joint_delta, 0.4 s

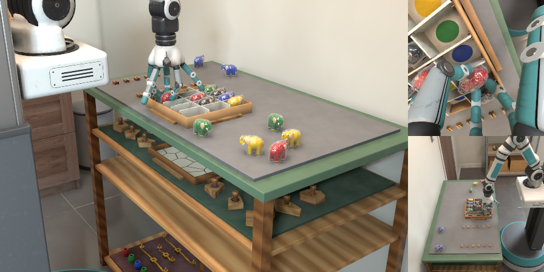R joints -13 25 132 0 23 -83, 428 83 62, 0 0 -100, -10 99 0, 31, tips 0 -23 147, 108 -35 134, 14 18 147, -14 19 147, -103 -34 137. Torso joints 679. Base. Camera -309 -1164 522, 53 76 -38, 82 -57 0

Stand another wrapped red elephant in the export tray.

R497501498499501505485t500505498i501500500m499497499r502497499l499500499
